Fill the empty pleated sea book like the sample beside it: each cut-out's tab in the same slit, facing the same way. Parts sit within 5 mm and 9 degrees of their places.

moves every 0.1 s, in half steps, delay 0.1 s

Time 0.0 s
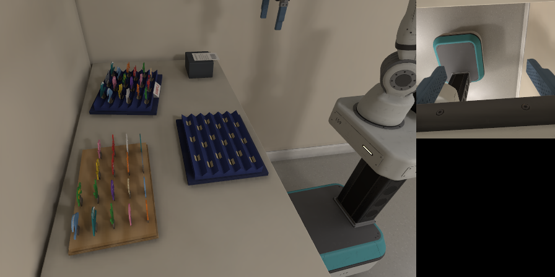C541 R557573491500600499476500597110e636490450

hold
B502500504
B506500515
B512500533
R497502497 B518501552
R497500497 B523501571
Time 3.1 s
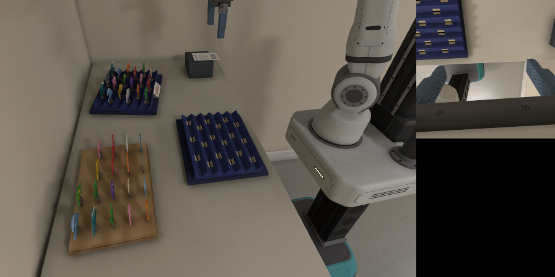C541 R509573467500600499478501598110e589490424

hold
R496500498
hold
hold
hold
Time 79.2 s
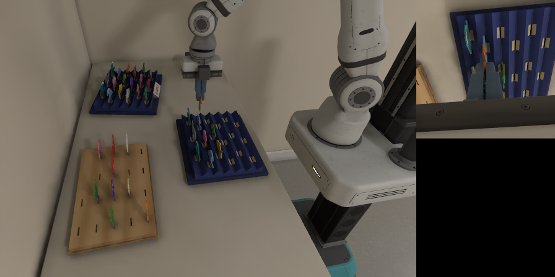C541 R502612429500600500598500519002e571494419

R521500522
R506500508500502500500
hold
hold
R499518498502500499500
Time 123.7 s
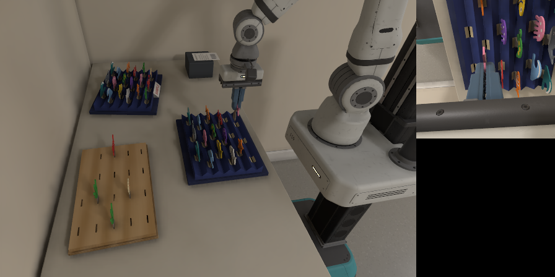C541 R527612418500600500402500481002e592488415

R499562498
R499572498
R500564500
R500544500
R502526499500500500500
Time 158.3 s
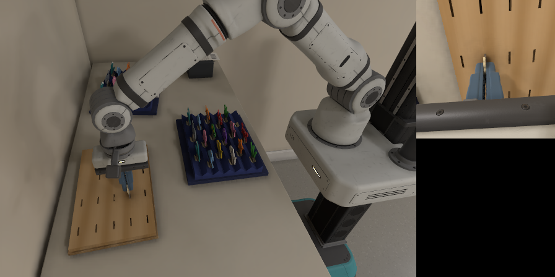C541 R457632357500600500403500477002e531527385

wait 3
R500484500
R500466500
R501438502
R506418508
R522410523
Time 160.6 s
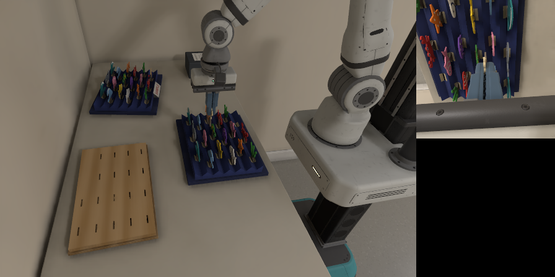C541 R510611410500600500402500480001e579491414

R580502582
R575502578
R561504561
R541502544
R521500522
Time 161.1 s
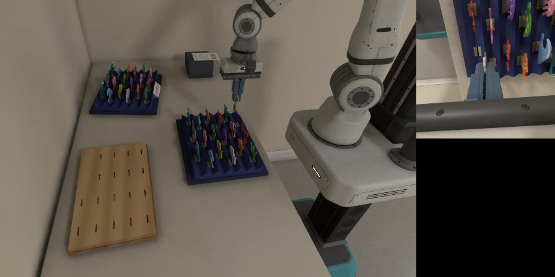C541 R529612429500600500402500481001e593488417

R508500509
hold
hold
R497516500
R499538498
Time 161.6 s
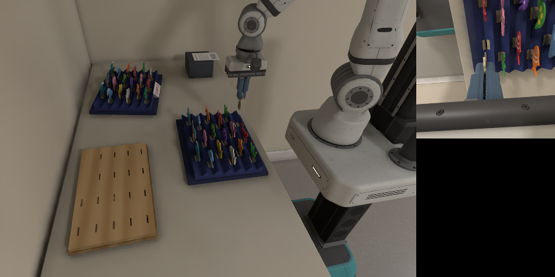C541 R532612432500600500402500481001e595488417

R497562497500502500500
R499572498
R500562500
R500544500
R500528500
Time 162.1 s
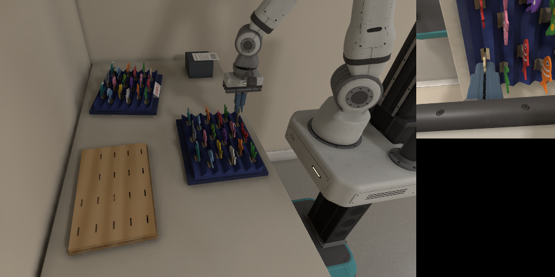C541 R531626432500600500402500482001e582491420

R500520500
R500516500
R500516500
hold
R500504500
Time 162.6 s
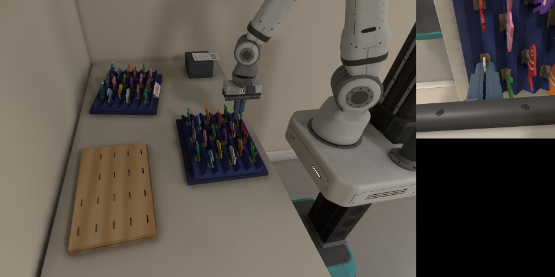C541 R532632432500600500402500482001e576492422

hold
hold
R499502498500500500515
hold
hold
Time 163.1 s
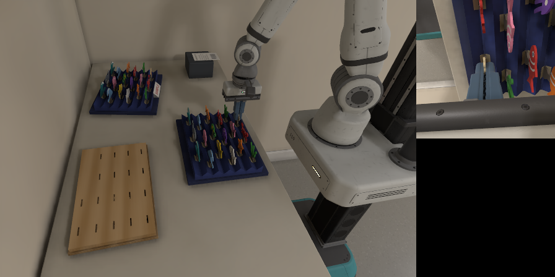C541 R532632432500600501402500482001e575493422

hold
hold
R501498502
R501490502
R500474500
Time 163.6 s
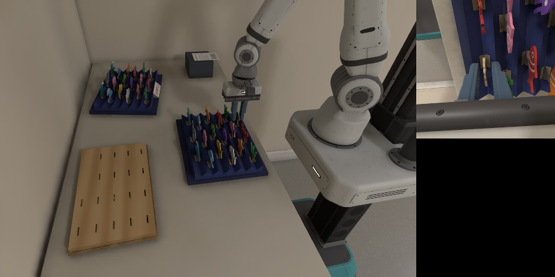C541 R532632432500600500402500482016e575493422

R498448501
R499422498
R496404498
R492396494
R487396490499500498540
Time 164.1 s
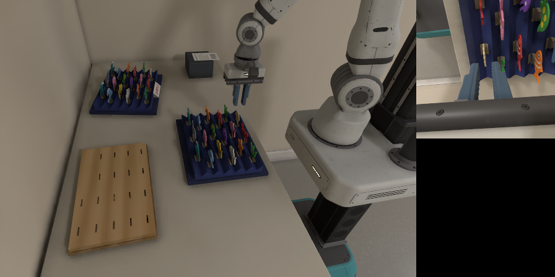C541 R531615432500600500402500482016e590489418

R480398485499500498540
R475402482500500500540
R469406479500500500540
R472420479500500500540
R475442482
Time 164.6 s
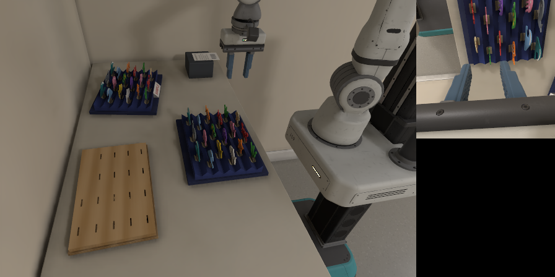C541 R525590427500600500402500481043e605488415

R485466489
R493486495
hold
hold
hold
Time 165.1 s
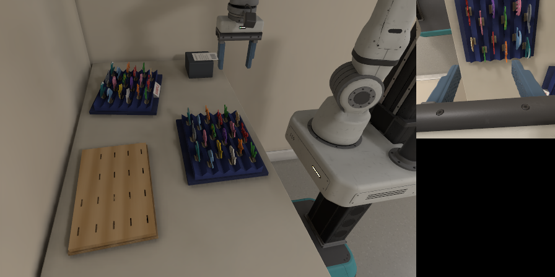C541 R523584425500600500402500481070e606488415

hold
hold
hold
hold
hold
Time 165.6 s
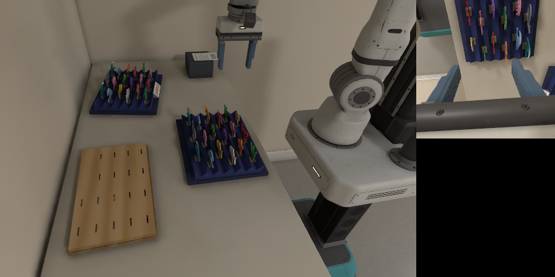C541 R523584425500600500402500481070e606488415

hold
hold
hold
hold
hold
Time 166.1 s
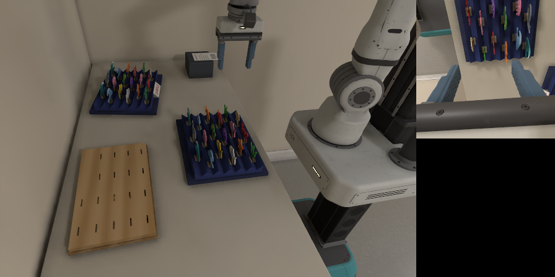C541 R523584425500600500402500481070e606488415

done
